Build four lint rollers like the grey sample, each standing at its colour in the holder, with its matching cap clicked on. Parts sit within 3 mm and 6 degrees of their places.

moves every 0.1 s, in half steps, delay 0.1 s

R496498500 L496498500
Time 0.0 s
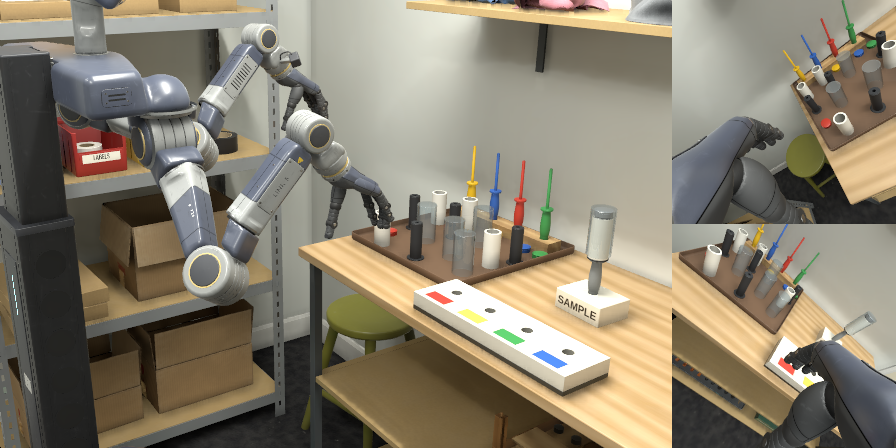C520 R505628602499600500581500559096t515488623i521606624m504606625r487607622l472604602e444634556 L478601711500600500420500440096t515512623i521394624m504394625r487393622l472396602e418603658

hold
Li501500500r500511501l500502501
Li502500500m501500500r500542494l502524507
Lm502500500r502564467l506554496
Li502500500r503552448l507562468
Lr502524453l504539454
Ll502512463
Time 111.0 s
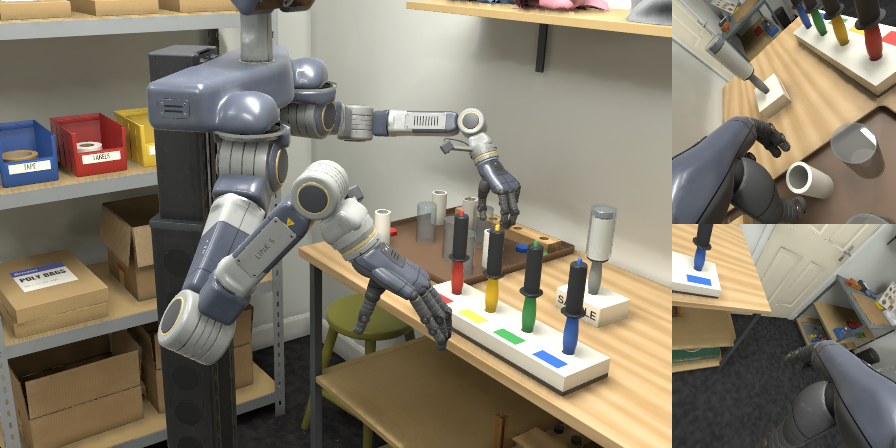C520 R519628494500600500598500480096t515488623i521606624m504606625r487607622l472604602e444634508 L591653679500600500447500585053t515487624i524420626m507419625r490460566l478461559e509607732

L498534500t500496500i500505500m500505500e500512496
L498530500t500496500i500506500m500505500
L498524500t500496500i500506500m500505500
L498516500t500496500i500506500m500505500
L498508500t500496500i500506500m500505500
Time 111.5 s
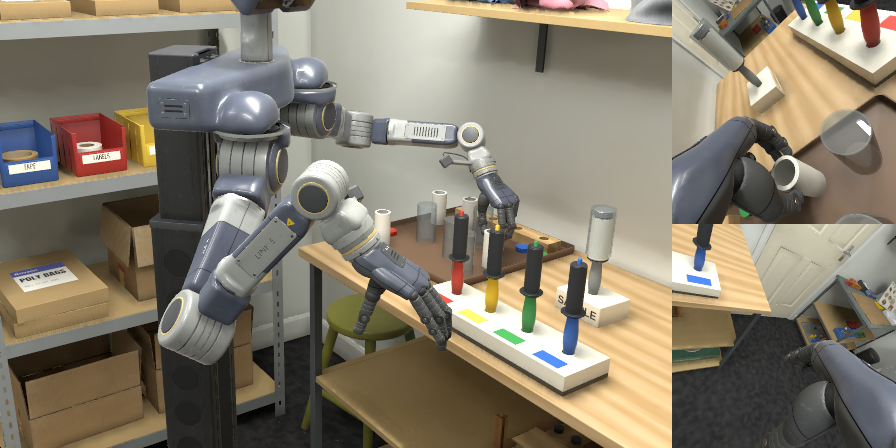C520 R519628494500600500598501480096t515488623i521606624m504606625r487607622l472604602e444634508 L591660679500600500447500585039t515481624i524427626m507426625r490460566l478461559e508610731

Lt500501500i500503500m500506500
Lt500497499i500502499m500501499
Lt501491499i500504499m500502499r500500498l501500499
Lt501485497i499505498m500503498r500500497l501499497
Li499506499m500505499
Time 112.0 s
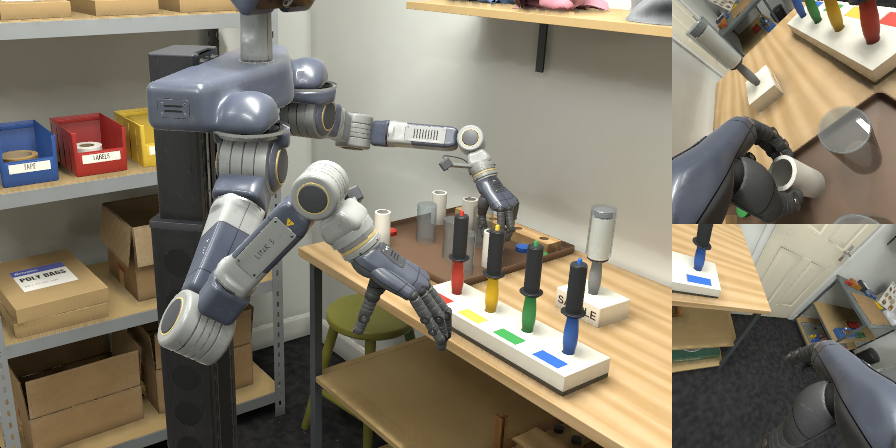C520 R519628494500600500598500480096t515488623i521606624m504606625r487607622l472604602e444634508 L591661679500600500447500585035t515481624i524431625m507430625r490460565l478461559e508610731

Lt501487497i499507498m500507498r500500497
L500488498t501488498r500500497l500500498
L500468498i499508498l500500498
L501448486i499507499r500500497l500500498
L503434462498498502500l500499498e526462500
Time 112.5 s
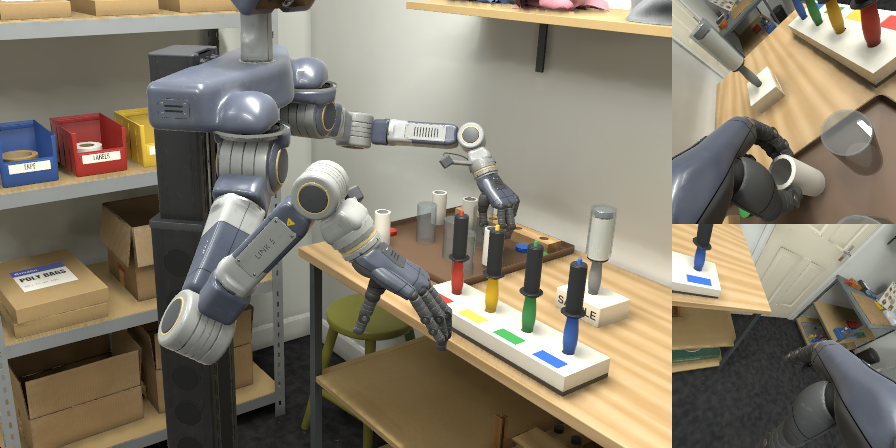C520 R519628494500600500598501480096t515488623i521606624m504606625r487607622l472604602e444634508 L591658678500600500447500585032t515479624i524432625m507430625r490460561l479460555e508609731

L505432435498496504500t501487498r500499497l500499498e542458493
L508442419498496504500e549464484
L510452411496494504500l500499498e553468478
L512454409494494504500r500499499e556468472
L510452409494494504500e558468466
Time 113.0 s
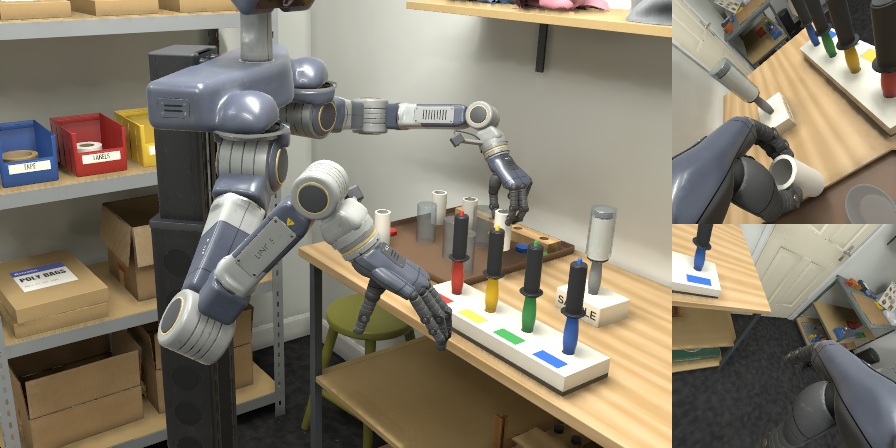C520 R519628494500600500598501480096t515488623i521606624m504606625r487607622l472604602e444634508 L594641658496600498444500583032t515479624i524432626m507431625r490459557l478458552e523597727

L510452409496494504500e559466460
L512452409496494504500r499499499e557468456
L512452409494494504500e555472450
L510452409494492504500e552470446
L510454409494492504500e550468442
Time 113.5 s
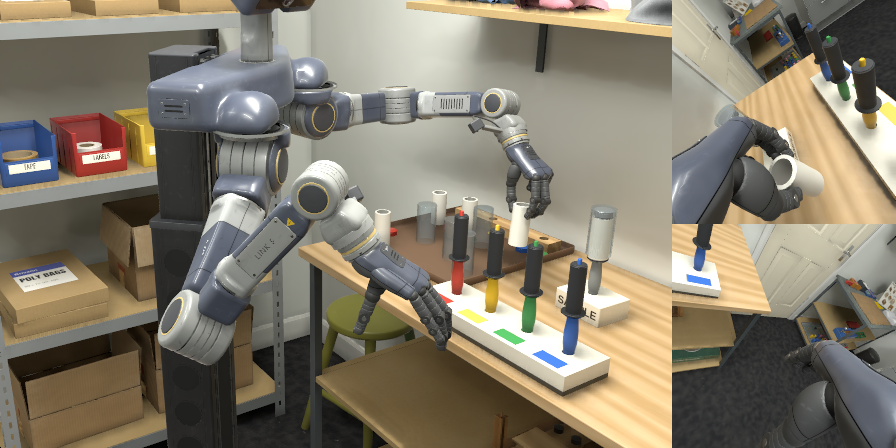C520 R519628494500600500598501480096t515488623i521606624m504606625r487607622l472604602e444634508 L597629635492599494440500580032t515479624i524432626m507431625r490458556l478458551e535590717

L510452409494494504500e546468439
L510450409494494504500e541466435
L510454409494492504500e539470429
L512454411494492504500e535474425
L512452411496494504500e530472420
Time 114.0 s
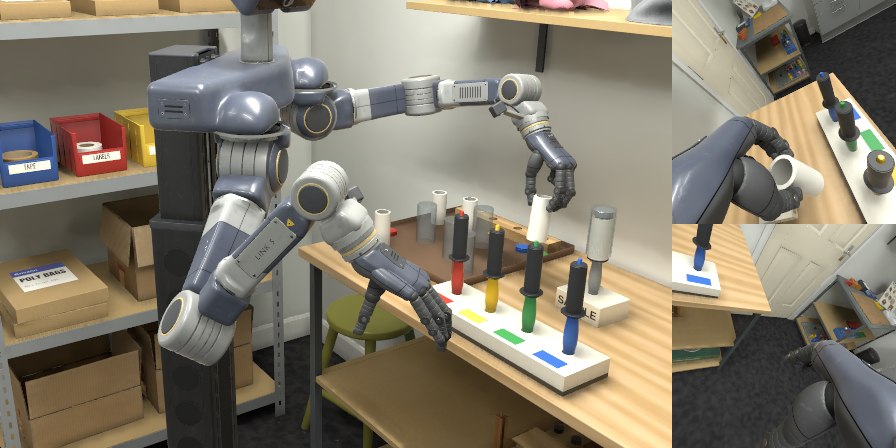C520 R519628494500600500598500480096t515488623i521606624m504606625r487607622l472604602e444634508 L600617608487599488434501575032t515479624i524432626m507431625r490458556l478458551e548581699

L510454411496494504500e526472414
L510456409494494504500e520474412
L509460407494494504500e513478409
L509464407496494504500e509480399
L510468409496494502500e501484400
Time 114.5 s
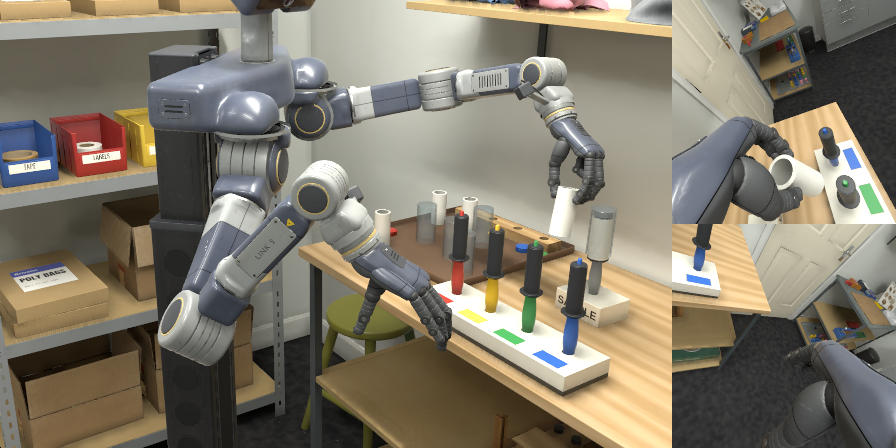C520 R519628494500600500598500480096t515488623i521606624m504606625r487607622l472604602e444634508 L603604582483597483430500571032t515479624i524432626m507431625r490458556l478458551e554573675

L508478419496494502500
L507492433
L505506456498498500500
L501518482
L500518498
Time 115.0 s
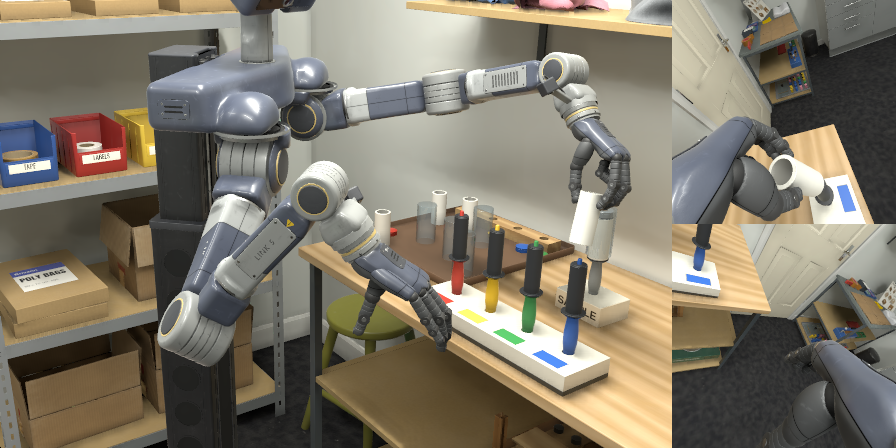C520 R519628493500600501598500480096t515488623i521606624m504606625r487607622l472604602e444634508 L606601561481596481427499569032t515479624i524432626m507431625r490458556l478458551e553571652

hold
hold
hold
hold
hold
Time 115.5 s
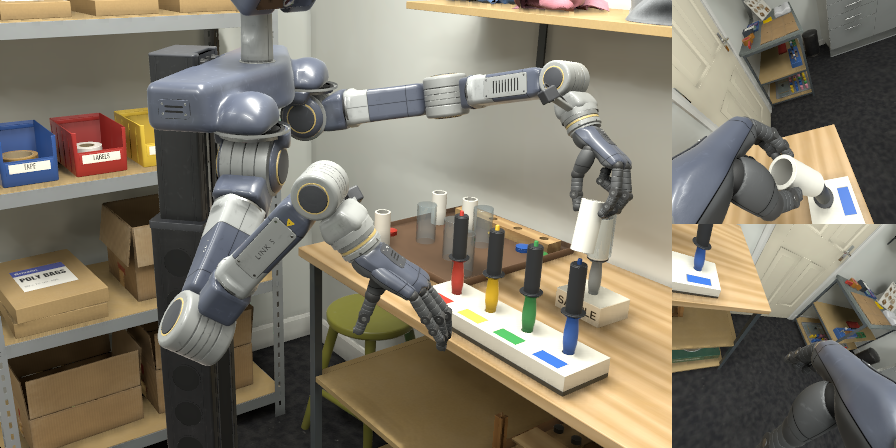C520 R519628494500600500598501480096t515488623i521606624m504606625r487607622l472604602e444634508 L606603561481596480427500569032t515479624i524432626m507431625r490458556l478458551e554573652

hold
L498498506
hold
L496498504
hold
hold
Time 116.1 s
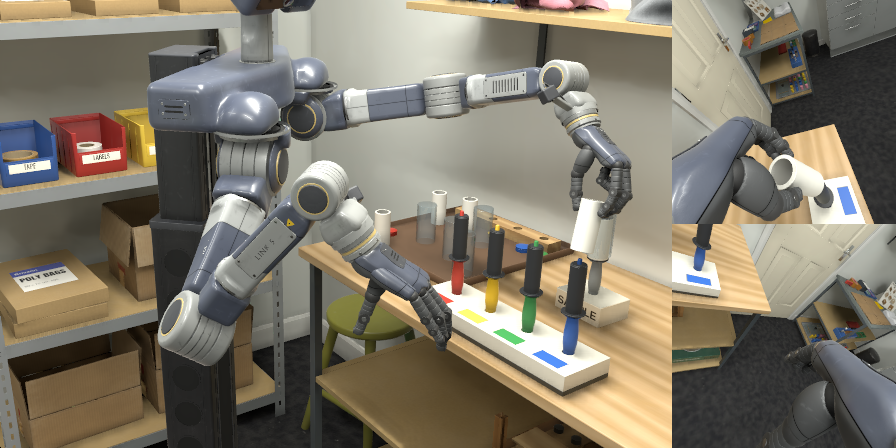C520 R519628494500600501598501480096t515488623i521606624m504606625r487607622l472604602e444634508 L606603561481596480427500569032t515479624i524432626m507431625r490458556l478458551e554573652

L498516502498500502500
L498530502496500504500
L498526502
L498516502
L492506497502500498500
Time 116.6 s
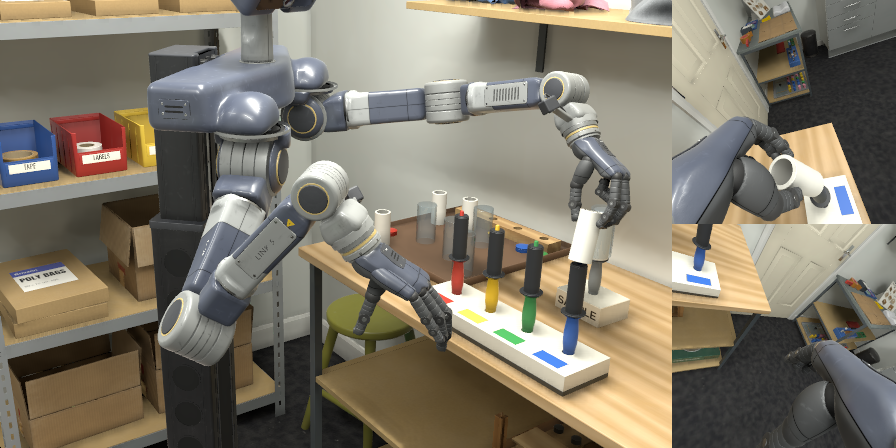C520 R519628494500600501598501480096t515488623i521606624m504606625r487607622l472604602e444634508 L606608560479596479427499569032t515479624i524432626m507431625r490458556l478458551e554576653

L485502491508500493500
L483498487515500487500e492478478
L481498483519500481500e490470475
L481500483523500478500
L481504487521500480500
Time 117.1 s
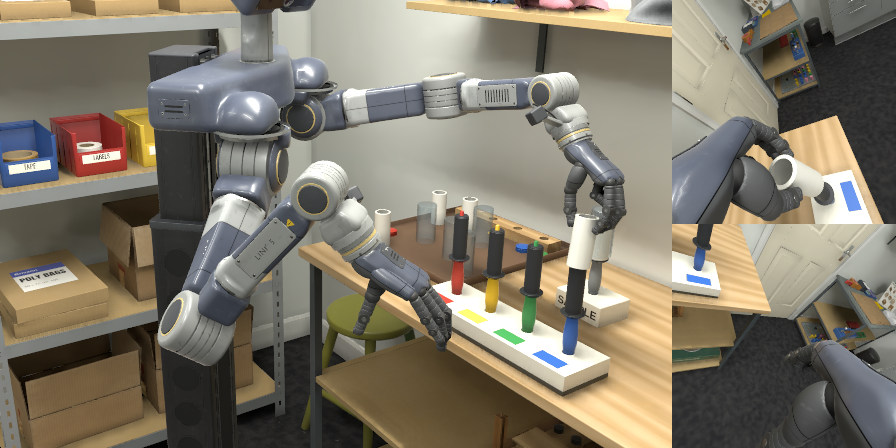C520 R519628494500600501598500480096t515488623i521606624m504606625r487607622l472604602e444634508 L603610557490599491427499569032t515479624i524432626m507431625r490458556l478458551e553572650

L490508497513500487500
L498510504
hold
Lt502487497m499505498r500499499
hold
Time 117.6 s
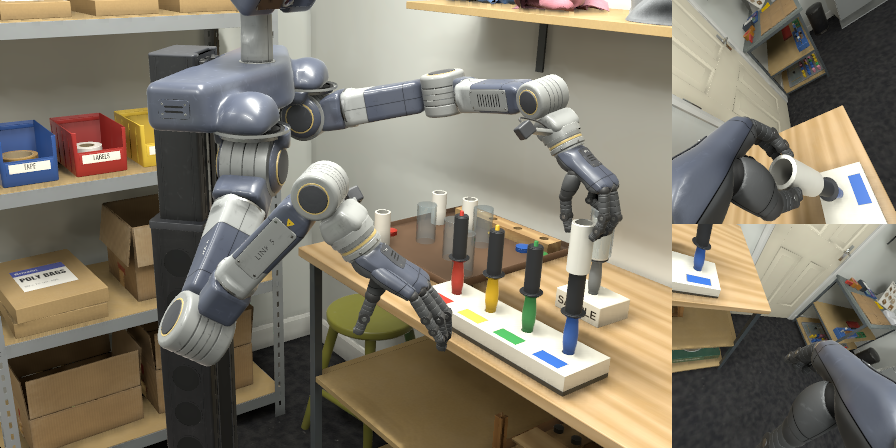C520 R519628494500600500598501480096t515488623i521606624m504606625r487607622l472604602e444634508 L602612556498600499427499568032t515479624i524432626m507431625r490458556l478458551e552570646

hold
L498514502
L498530504
L498548504
L498560504
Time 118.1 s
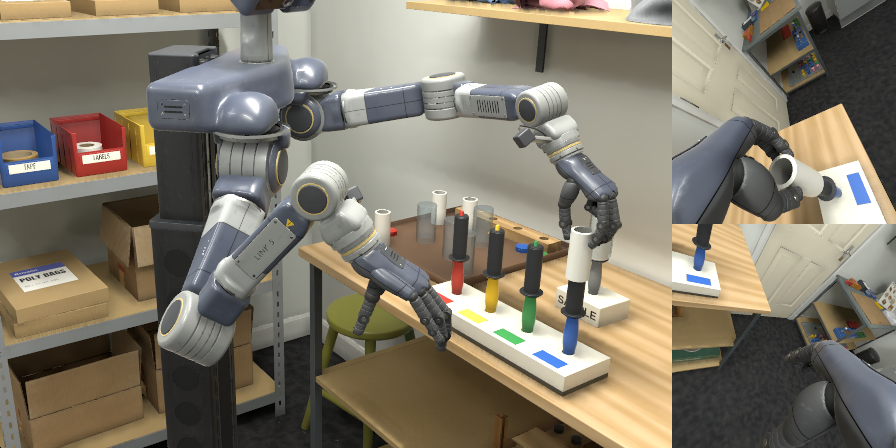C520 R519628494500600501598500480096t515488623i521606624m504606625r487607622l472604602e444634508 L602616556498600499427499568032t516478624i524431626m506431625r490457556l478458551e552572647

L498558502e504522500
L496548502
L496534502
L498524502
Lt500487497m500505499
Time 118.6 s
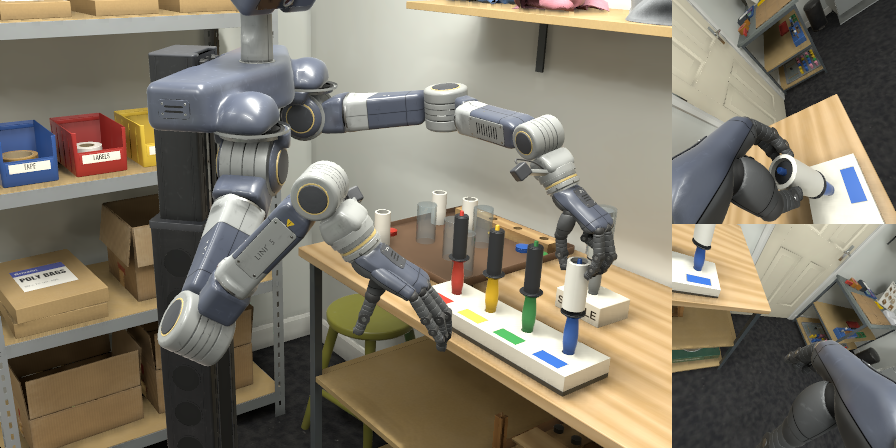C520 R519628494500600501598500480096t515488623i521606624m504606625r487607622l472604602e444634508 L602631556498600499427499568032t516478624i524431626m506431625r490457556l478458551e553579648

L498502504
hold
hold
L498498502t500491498i499506498m500504499
L498500502t500497500i500502500m500501500
Lt500501500i500499500m500499500
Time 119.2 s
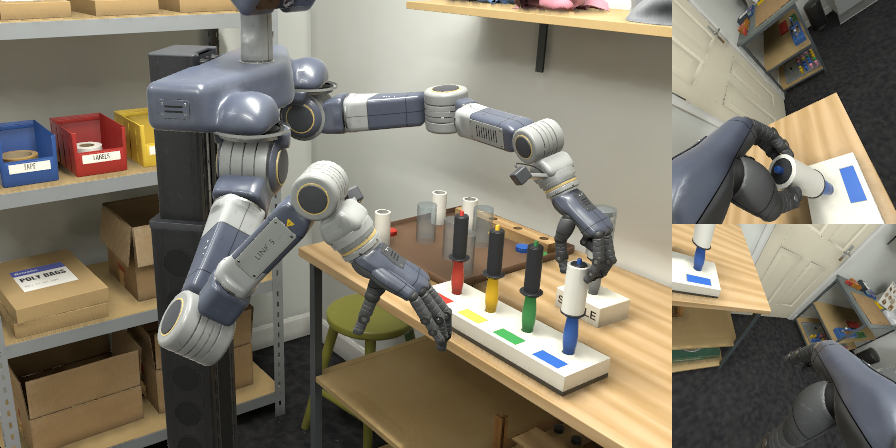C520 R519628494500600501598500480096t515488623i521606624m504606625r487607622l472604602e444634508 L602631556498600499427499568033t515478624i524431625m506430625r490457556l478458551e554579648

Lt500502500i500497500m500498500
L498496502t500503500i500496500m500496500
L498490502t500504500i500496500m500496500
L496474504t500510500i500488500m500489500r500502504l501502503
L497458508t500507500r500501503l500501503
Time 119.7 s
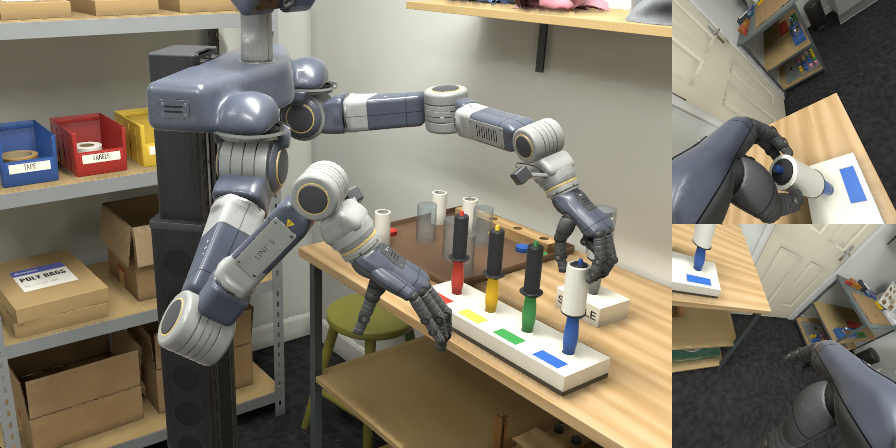C520 R519628494500600501598501480096t515488623i521606624m504606625r487607622l472604602e444634508 L602630556498600499427499568040t515482624i524427626m506426625r490457556l478458551e554579648

L496436522r500502507l501502505
L495424542i500498500r500501504l500501503e501458536
L493444573
L491474597r500500502l500500502
L492498607500500500500r500500502
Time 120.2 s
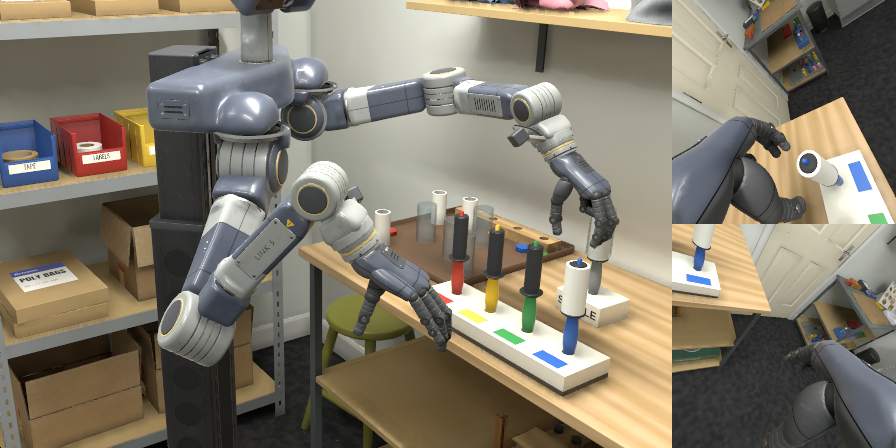C520 R519628494500600501598500480096t515488623i521606624m504606625r487607622l472604602e444634508 L601615565498600499427499568057t515489624i524417626m506417625r490460562l478461556e554570657

L492512609r500500502e493498605
L490518607r500500502l501500502e487500599
L490518605r500500502e481508596
L490520605e475514594
L492518607e468514590
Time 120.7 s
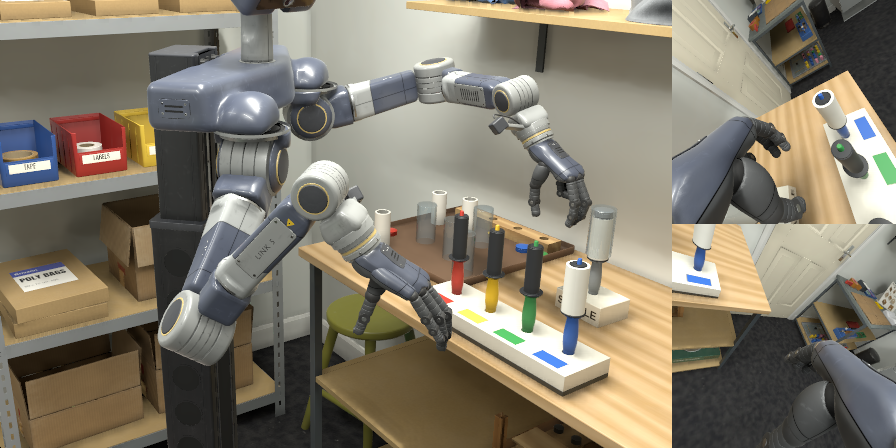C520 R519628494500600501598500480096t515488623i521606624m504606625r487607622l472604602e444634508 L599618594499600499427500568057t515489624i524417626m506417625r490460565l479461559e551570686

L492518607e464516585
L490520605e458522583
L490520605502500500500e453522578
L491518605e449522572
L491518605500500500500e445520566
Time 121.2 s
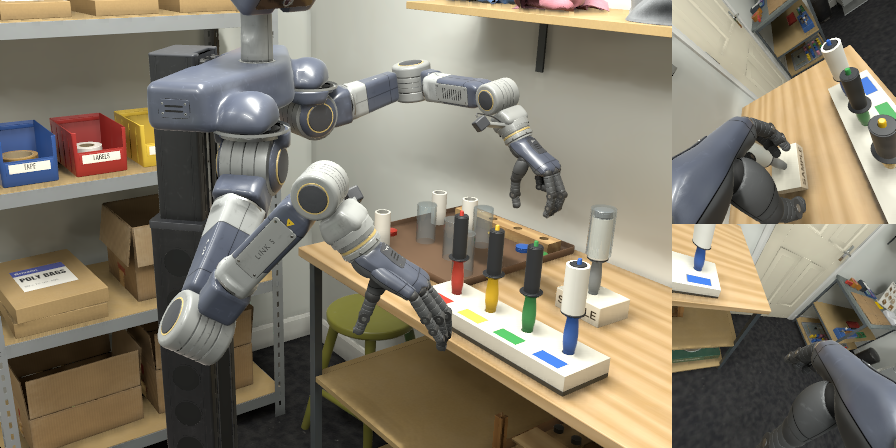C520 R519628494500600501598501480096t515488623i521606624m504606625r487607622l472604602e444634508 L597624623499600499427500568057t515489624i524417626m506417625r490460566l479461559e540575711

L490518605
L490518605
L491520605e437528551
L491520605e437524545
L491518605502500500500e440526536
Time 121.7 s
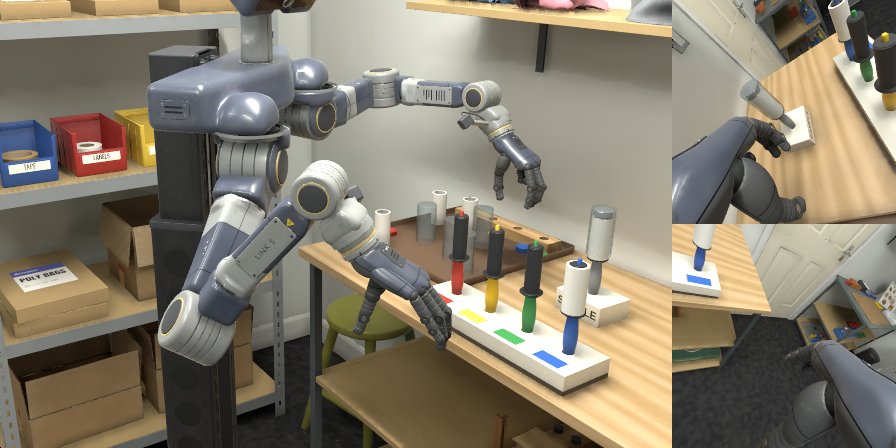C520 R519628494500600500598500480096t515488623i521606624m504606625r487607622l472604602e444634507 L594629652499600499427500568057t515489624i524417626m506417625r490460566l479461559e523582728

L491518605e444526530
L490518605e448528524
L490518605e449528520
L491518603e453524515
L491520603e461522511
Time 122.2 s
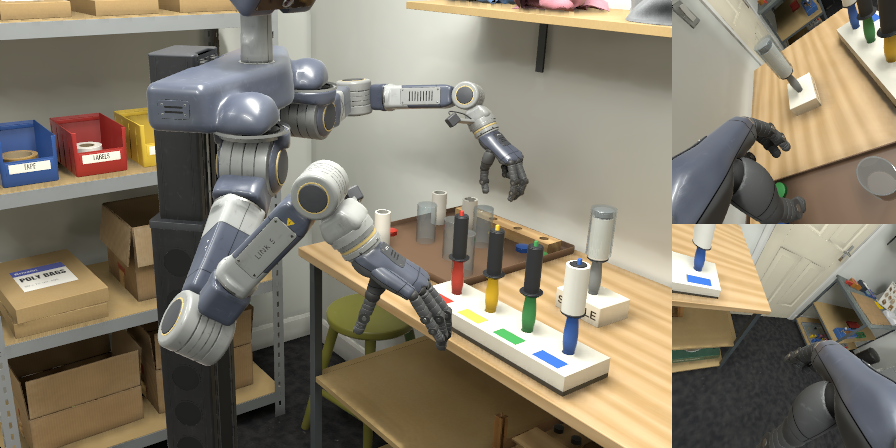C520 R519628494500600500598501480096t515488623i521606624m504606625r487607622l472604602e444634508 L592635684499600500427500568057t515489624i524417626m506417625r490460566l479461559e504591737

L490518605e463522509
L490518605e470518506
L491518603e478514504
L491518603e486512501
L491518603e494512498
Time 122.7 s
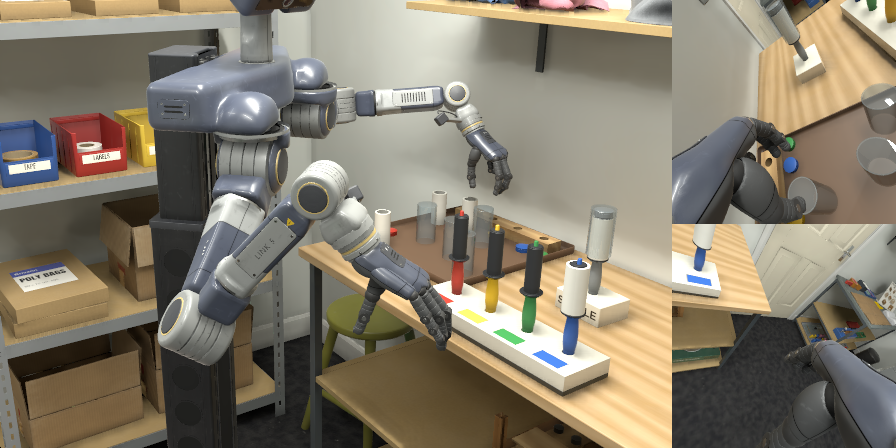C520 R519628494500600500598500480096t515488623i521606624m504606625r487607622l472604602e444634507 L590640711499600499427500568057t515489624i524417626m506417625r490460566l479461559e497596738

L491518601500500498500e498510498
L491518597e506506498
L492524579502500500500e516506497
L494530557e516508495
L496530532
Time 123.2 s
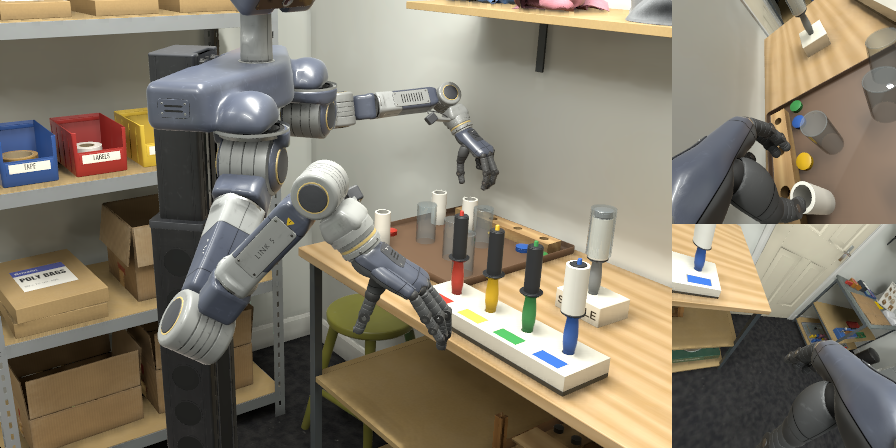C520 R519628494500600500598500480096t515488623i521606624m504606625r487607622l472604602e444634508 L588646737500600499427501568057t515489624i524417626m506417625r490460566l479461559e498598738

L499522512
L498512500
hold
hold
hold
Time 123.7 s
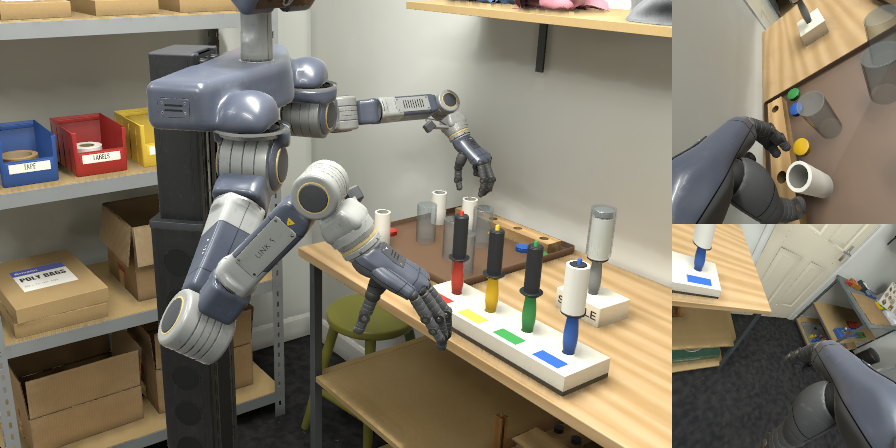C520 R519628494500600500598501480096t515488623i521606624m504606625r487607622l472604602e444634508 L588651741500600500427500568057t515489624i524417626m506417625r490460566l479461559e499601737

hold
hold
L500498498
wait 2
L498498498
hold
L498500500t500495500i500504500m500504500
L498510500i500505500m500505500
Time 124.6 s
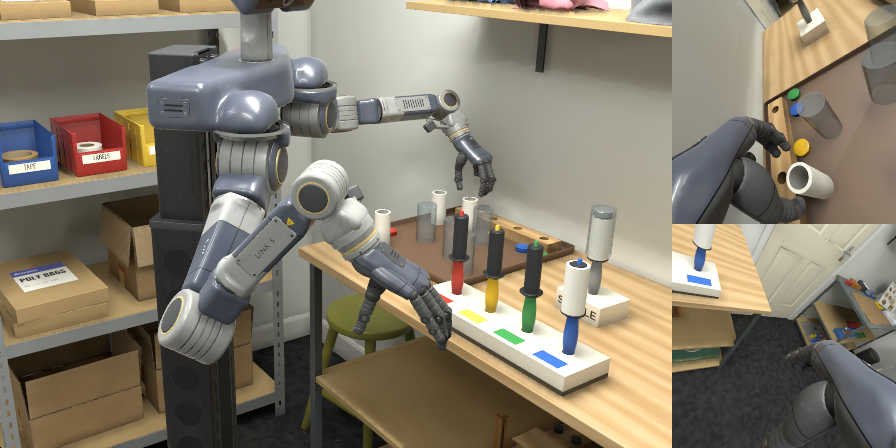C520 R519628494500600500598500480096t515488623i521606624m504606625r487607622l472604602e444634508 L588651741500600500427500568057t515489624i524417626m506417625r490460566l479461559e499601737

L498520498t500495500m500505500
L498528498t500496500i500505500m500505500
L498534500t500496500i500506500m500505500
L498532500t500496500i500506500m500505500
L498524500t500496500i500506500m500505500
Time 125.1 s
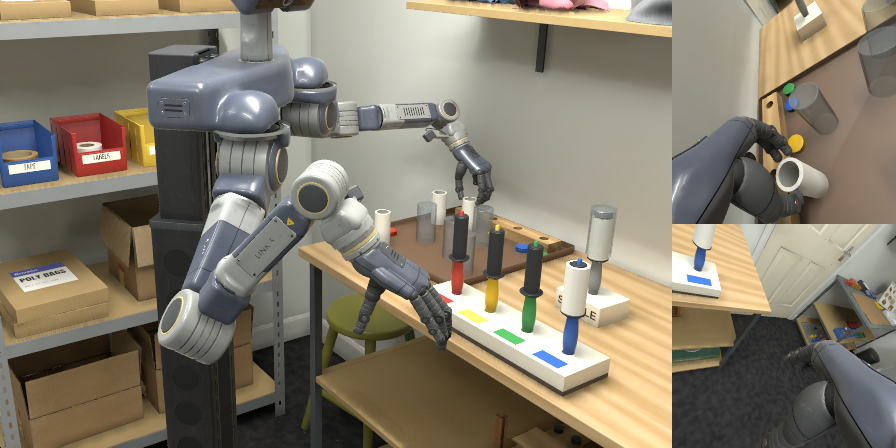C520 R519628494500600500598501480096t515488623i521606624m504606625r487607622l472604602e444634508 L588658741500600500427500568041t515482624i524426626m506425625r490460566l479461559e499604736

L498514498t500496500i500506500m500505500
L498506500t500496500i500506500m500505500
L498502500t500501500i500501500m501505500
Lt500497499i499503499m500501499
Lt501491498i499505498m500503498r500500498l500500499
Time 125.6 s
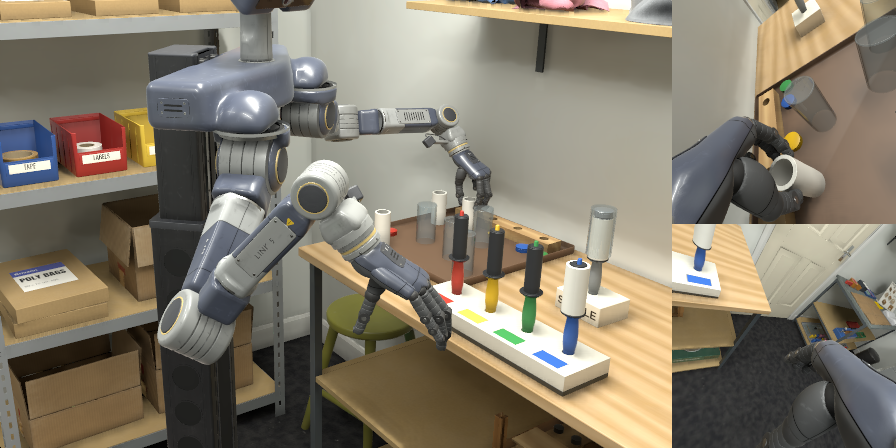C520 R519628494500600500598500480096t515488623i521606624m504606625r487607622l472604602e444634508 L588661741500600500427500568036t515481625i524431626m506431626r490460566l479461559e500606735

Lt501486498i499507498m500503498r500500497l500500497
Lt501490499i499505499m500503499
Lr500500497
L498488500i499506499r500500497l501499498e498488504
L498468500t501491498m500504499l501499498
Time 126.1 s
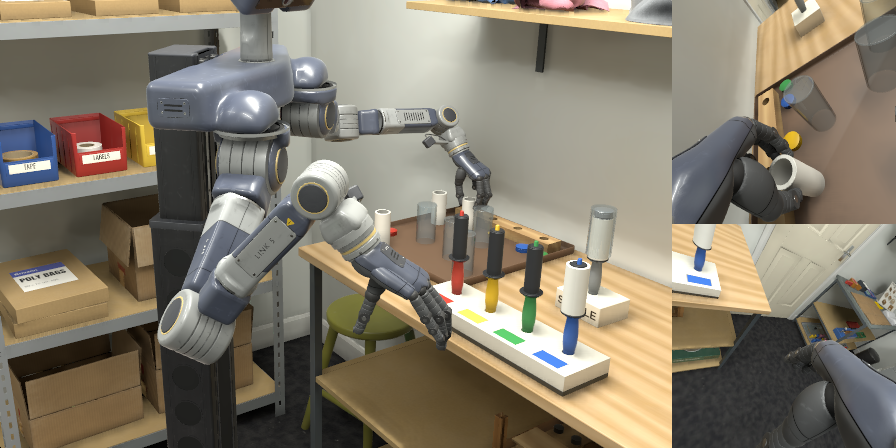C520 R519628494500600500598500480096t515488623i521606624m504606625r487607622l472604602e444634508 L588661741500600500427500568033t515479624i524431626m506431625r490460562l479460556e500605736

L498442496t501490498r500500497l501499498
L497418488l500500498
L498406476r500499497l500500498e495456510
L499406460l500500498e495450510
L500416442498500502500t501489498r500499498l500499498
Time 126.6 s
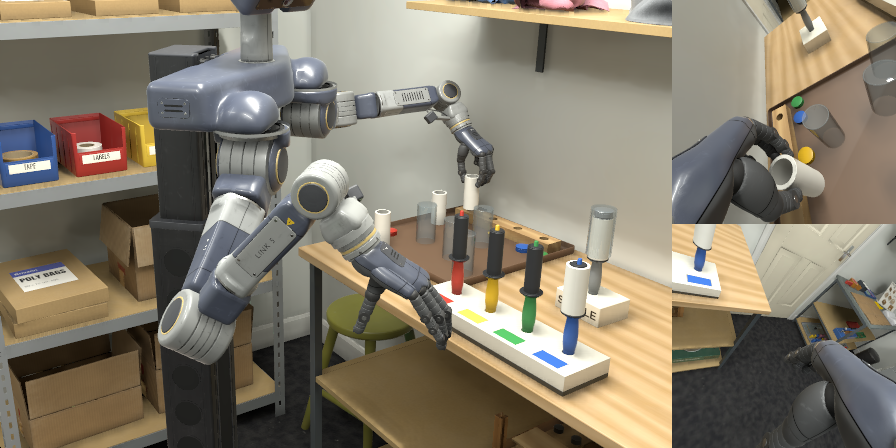C520 R519628494500600500598500480096t515488623i521606624m504606625r487607622l472604602e444634508 L588642737500600500427500568033t515479624i524431626m506431625r490459558l479460553e498598738

L501428426496500502500r500499498
L502440414494500502500i499507498l500499499e502472502
L499448408496500504500r500499499
L499456406496500504500t501488498m500505499r499498499
L501462404494500502500e518480497
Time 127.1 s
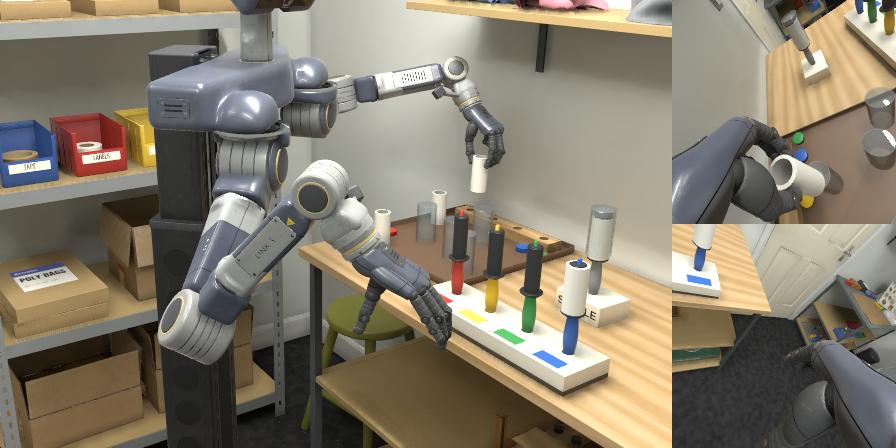C520 R519628494500600500598501480096t515488623i521606624m504606625r487607622l472604602e444634508 L589624712497600497427500568033t515479624i524432625m506431625r490458556l478458551e498588739

L501468402494500502500e524478494
L501474400496500504500e527478492
L501476398496500504500e533480490
L503478398494500502500e535480487
L503480400494500502500e543480483
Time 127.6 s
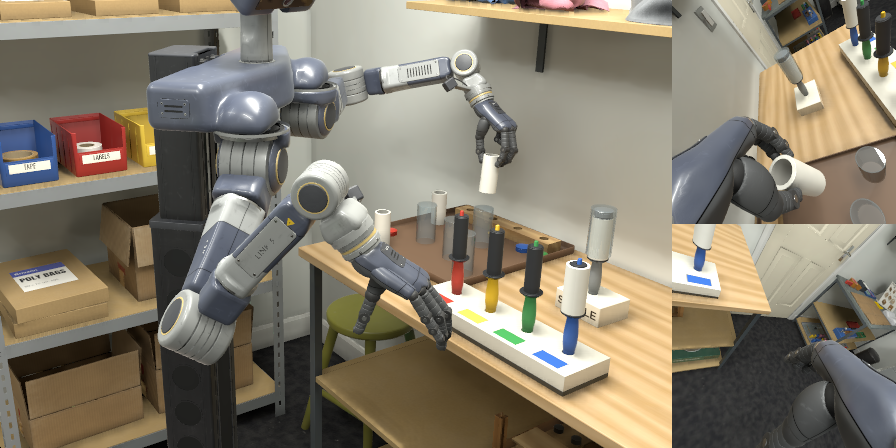C520 R519628494500600500598501480096t515488623i521606624m504606625r487607622l472604602e444634508 L589617687493600494427500568032t515479624i524432625m506431625r490457556l478458551e504582737

L501482400494500504500e545482481
L501480398e546474477
L501480398496500502500e550476472
L501478398494500504500e552478468
L501480400494500504500
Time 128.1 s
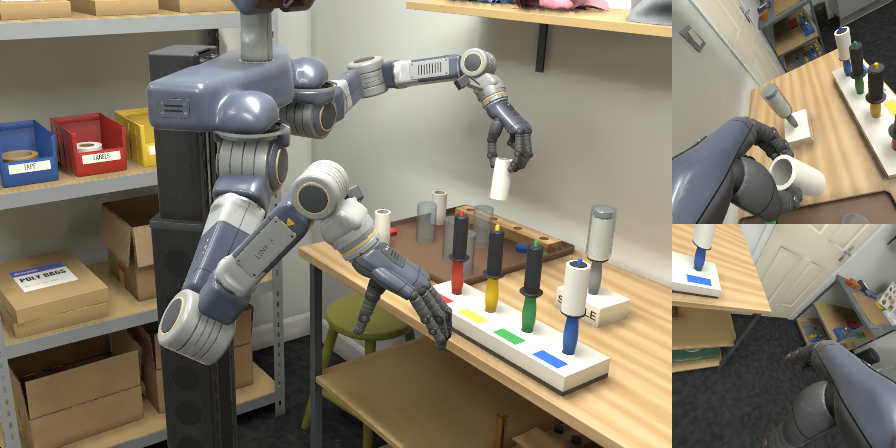C520 R519628494500600500598501480096t515488623i521606624m504606625r487607622l472604602e444634508 L590612658490599490427500568032t515479624i524432625m506431625r490457556l478458551e516576731

L501480400494500504500e561500458
L501480400
L501480400496500502500e562504445
L501480400494500502500e562508439
L501480400494500504500
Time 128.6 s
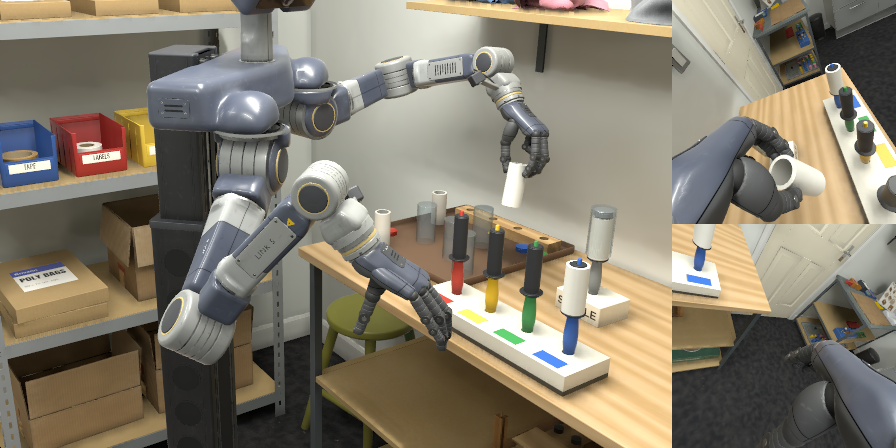C520 R519628494500600500598501480096t515488623i521606624m504606625r487607622l472604602e444634508 L591607630486598486427500568032t515479624i524432625m506431625r490457556l478458551e533574719

L501480400
L501480400496500502500e545480427
L501480400494500502500e539480425
L501480402496500502500e536484419
L501480404496500502500e530486420
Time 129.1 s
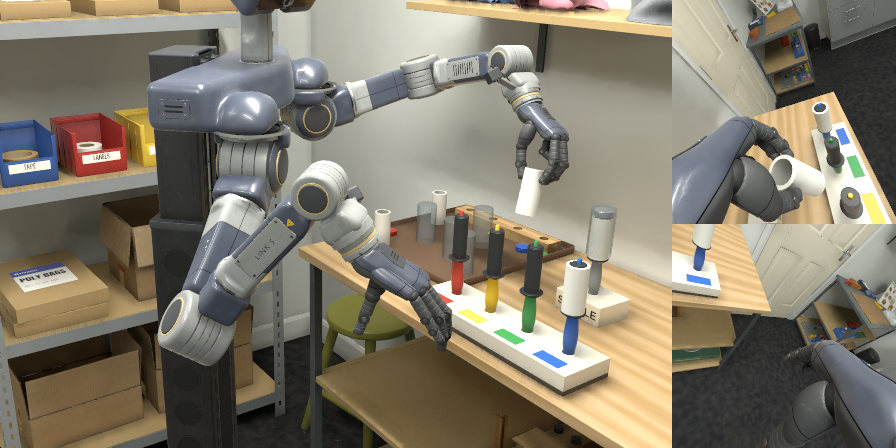C520 R519628494500600500598500480096t515488623i521606624m504606625r487607622l472604602e444634508 L592601598482597482427499569032t515479624i524432625m506431625r490457556l478458551e548570695

L500488414e523488426
L499500432498500500500
L499512456
L499520480
L498518498
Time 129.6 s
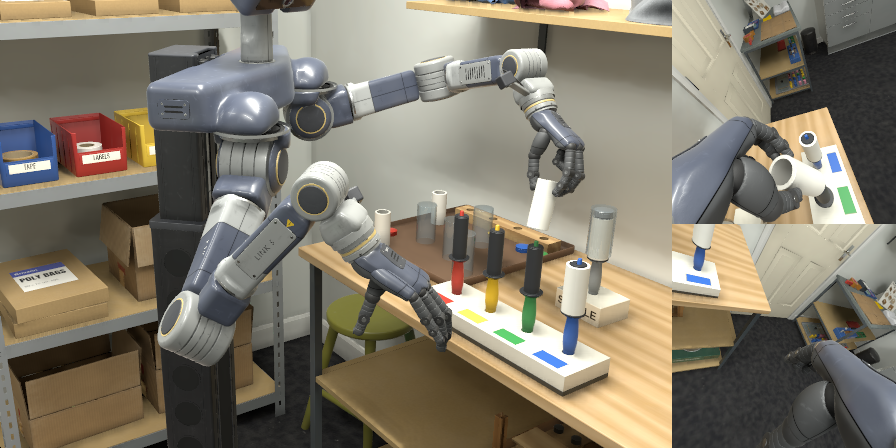C520 R519628494500600501598501480096t515488623i521606624m504606625r487607622l472604602e444634508 L592601581481596481427499569032t515479624i524432625m506431625r490457556l478458551e552569681

L498508504498500500500
hold
hold
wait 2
L498498504
L498498506
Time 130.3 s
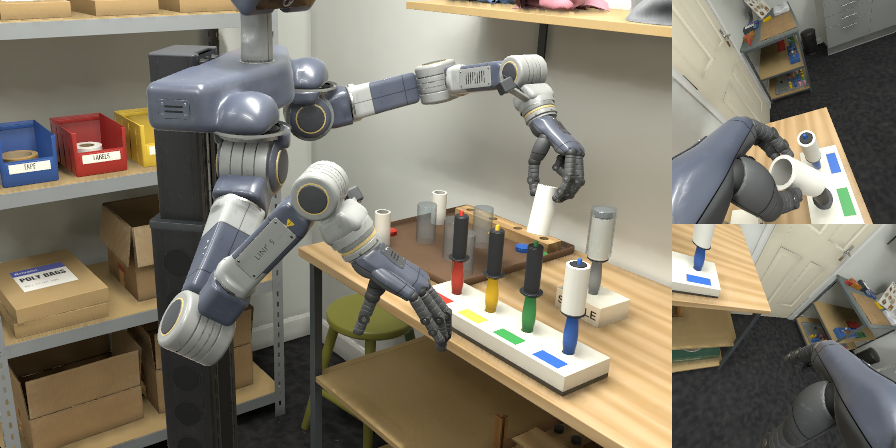C520 R519628494500600501598500480096t515488623i521606624m504606625r487607622l472604602e444634508 L592603581481596480427500569032t515479624i524432625m506431625r490457556l478458551e553570681

hold
hold
hold
L498506502
L500514502502500498500
L500518504
